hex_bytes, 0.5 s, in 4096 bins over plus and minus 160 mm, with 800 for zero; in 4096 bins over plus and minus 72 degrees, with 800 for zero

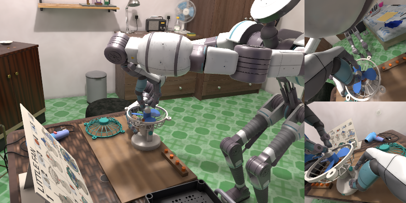R -14 566 980, 33 54 -77, -92 -1 -40, 27, tips 23 25 153, 22 91 155, 9 54 90. L 3 422 937, 0 100 0, -84 0 -54, 22, tips 26 -37 153, 34 -80 155, 8 -78 154. Base. Camera 1338, 2 40 91, 100 -5 0

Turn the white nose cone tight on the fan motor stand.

800800800800800800C968008008008008008008008008008037F97C4800800800A1C7C78648017FF7AD7F380D78C800800800800
